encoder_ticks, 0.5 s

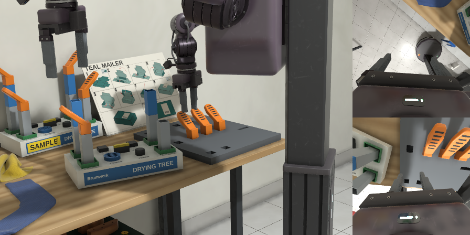R joints 102 80 -125 118 -70 -7 -38, 341 -354 160, -4 2 -100, -28 -96 -1, 45. L joints 14 135 -5 126 -69 42 126, 335 387 433, 0 0 -100, 0 -100 0, 110. Torso joints 827. Base. Camera -279 1340 616, 36 -90 -26, -93 -36 -4
3203,2960,630,3390,1256,1973,1617,45,2207,3589,1989,3479,1257,2524,3479,110,827,0,0,2048

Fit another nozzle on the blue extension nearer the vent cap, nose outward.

3123,2957,614,3214,1354,2001,1564,45,2208,3589,1988,3479,1257,2523,3479,110,827,0,0,2048
